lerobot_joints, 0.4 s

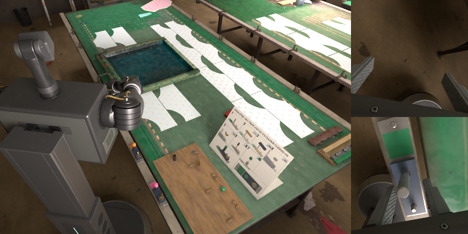R joints 69 -10 -113 47 -63 -2 -66, 529 5 799, 0 0 -100, 60 -80 0, 44. L joints 55 79 -99 116 -17 -26 -71, 429 427 894, 50 -18 -85, 0 -98 20, 110. Torso joints 849. Base. Camera -552 -537 1960, 71 11 -70, 15 -99 -1
{"right_j1.pos": 69.3, "right_j2.pos": -10.2, "right_j3.pos": -112.7, "right_j4.pos": 46.9, "right_j5.pos": -62.6, "right_j6.pos": -2.5, "right_j7.pos": -66.2, "right_grip.pos": 40, "left_j1.pos": 55.5, "left_j2.pos": 78.6, "left_j3.pos": -98.9, "left_j4.pos": 116.5, "left_j5.pos": -17.3, "left_j6.pos": -25.7, "left_j7.pos": -71.5, "left_grip.pos": 100, "t1.pos": 848.5, "forward.pos": 0.0, "left.pos": 0.0, "turn_left.pos": 0.0}

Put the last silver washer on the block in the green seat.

{"right_j1.pos": 70.9, "right_j2.pos": -8.9, "right_j3.pos": -111.3, "right_j4.pos": 50.7, "right_j5.pos": -64.0, "right_j6.pos": -3.3, "right_j7.pos": -64.5, "right_grip.pos": 41, "left_j1.pos": 55.5, "left_j2.pos": 78.6, "left_j3.pos": -98.9, "left_j4.pos": 116.5, "left_j5.pos": -17.3, "left_j6.pos": -25.7, "left_j7.pos": -71.5, "left_grip.pos": 100, "t1.pos": 848.6, "forward.pos": 0.0, "left.pos": 0.0, "turn_left.pos": 0.0}
